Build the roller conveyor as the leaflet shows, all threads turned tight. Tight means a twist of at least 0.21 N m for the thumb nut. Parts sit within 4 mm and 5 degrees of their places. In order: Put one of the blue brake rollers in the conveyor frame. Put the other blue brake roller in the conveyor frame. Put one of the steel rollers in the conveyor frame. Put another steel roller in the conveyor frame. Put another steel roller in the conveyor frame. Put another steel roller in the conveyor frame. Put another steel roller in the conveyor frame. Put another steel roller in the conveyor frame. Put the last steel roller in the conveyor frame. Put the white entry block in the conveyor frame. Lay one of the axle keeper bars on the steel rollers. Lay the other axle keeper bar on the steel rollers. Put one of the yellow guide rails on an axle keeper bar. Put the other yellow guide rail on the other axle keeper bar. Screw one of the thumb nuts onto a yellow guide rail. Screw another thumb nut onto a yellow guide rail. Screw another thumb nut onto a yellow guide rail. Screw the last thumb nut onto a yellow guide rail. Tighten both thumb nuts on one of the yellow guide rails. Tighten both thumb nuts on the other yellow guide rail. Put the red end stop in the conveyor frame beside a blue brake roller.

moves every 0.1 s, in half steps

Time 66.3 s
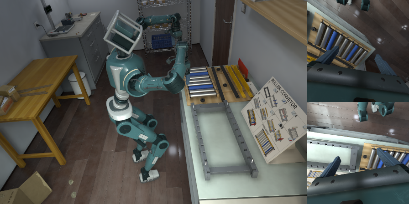C537 R531675537500600501465499594110e514634464 L530663634500600501465499594110e466621672

hold
R501506486
R501516462
R503528432
R503538410
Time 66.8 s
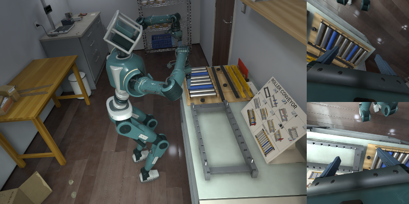C537 R532679529501600501465499594110e510640459 L530663634500600501465499594110e466621672

R504544396
R505548388
R505546390
R504544396
R503536412
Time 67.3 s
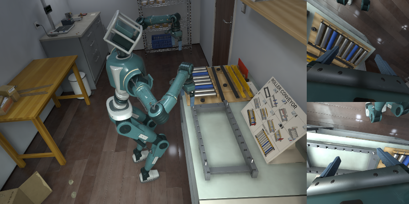C537 R533692499500600501465499594110e492663444 L530663634500600501465499594110e466621672

R501526432e457552489
R501516458
hold
hold
hold
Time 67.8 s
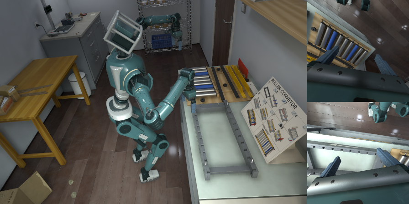C537 R533695491501600501465500594110e485671442 L530663634500600501465499594110e466621672

hold
B501499497
B502496490
B504492481
B506488470
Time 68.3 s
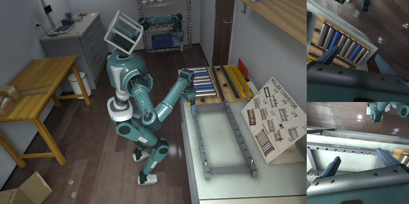C537 R532694486501600500469500595110e483671439 L534663629500600501469499595110e470621670

B509485461
B510481452
B512478444
B513474436
B514472431
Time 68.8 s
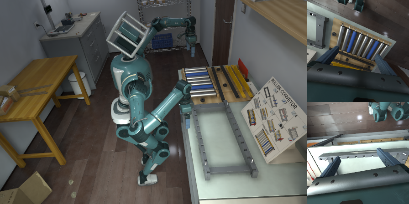C537 R524695458501600500488500599110e468671424 L554664598500600501488499599110e498621653

B514470426
B515469421
B516468420
B517467418
B516467418
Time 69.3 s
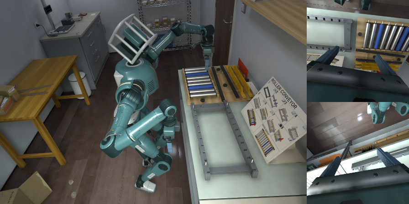C537 R504695426501600500515500599110e438671405 L570664552500600501514499599110e532621616

B516467417
R499500498 B515468421
B515470425
B514471429
B513474435
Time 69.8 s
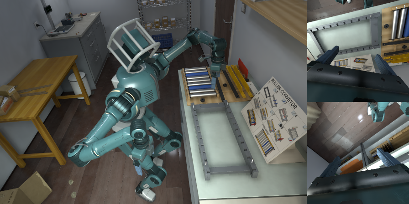C537 R471695395501600500544500590110e405671396 L573664495501600501544499590110e555621572

B512477440
B511480449
B509483458
B507487467
B505491476
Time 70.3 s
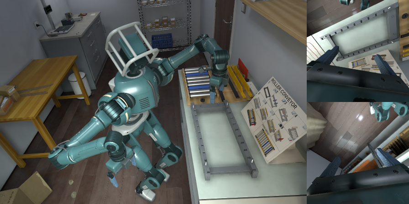C537 R450695383501600500558499581110e384671396 L567663466501600501558499581110e563621542

B503495486
hold
hold
hold
hold
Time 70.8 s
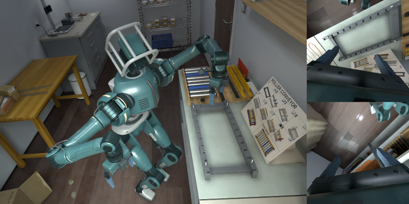C537 R448694383501600500560500580110e381671396 L566663464501600500559499580110e563621538

hold
E505500
E526500
E559500
E593500
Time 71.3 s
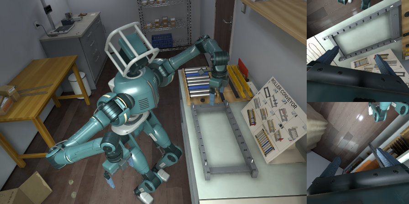C537 R448695383501600500560500580110e381671396 L566663463501600500559499580110e563621538

E616499
E621499
E608499
E578500
hold
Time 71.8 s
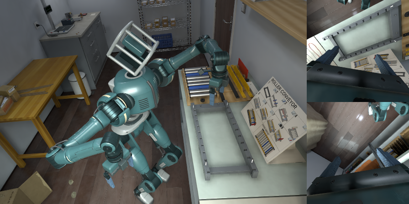C537 R448695383501600500560500580110e381671396 L566663463501600500559499580110e563621538

hold
hold
hold
hold
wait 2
L501508518500486500460
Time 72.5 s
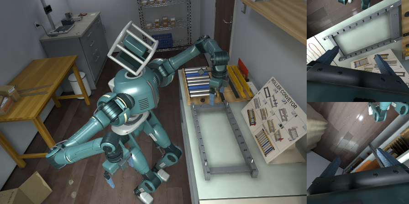C537 R448695383501600500560500580110e381671396 L566664464501600500559499581110e563621538

L501516538500468500460
L501522559500452500460
L501528571500442502460
L503532579500434502460e501508581
L502534585500430500460e496508586
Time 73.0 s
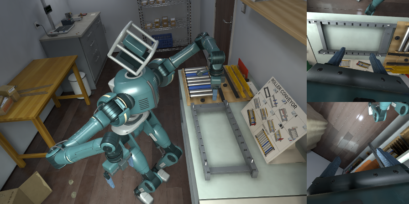C537 R448695383501600500560500580110e381671396 L567671481500600500513500599070e565623554

L500534587500428500464e492514587
L502536587500428502500
L504536585500428502500
L502534585502428502500
L502534587502426502500
